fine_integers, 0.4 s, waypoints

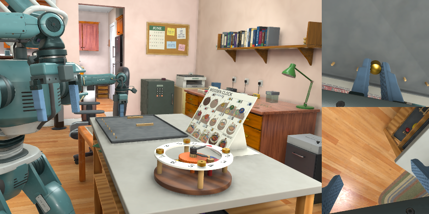R 363 -199 283, 12 0 -99, 0 100 0, 110. L 75 627 98, 0 1 -100, 68 -73 -1, 17. Base. Camera 845 -752 424, -35 92 -17, 93 36 3
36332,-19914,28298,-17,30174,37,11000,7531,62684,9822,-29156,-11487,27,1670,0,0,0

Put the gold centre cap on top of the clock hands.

36343,-19926,28276,-16,30175,47,11000,19928,55103,11132,-29174,-11609,-36,32,6,-8,0
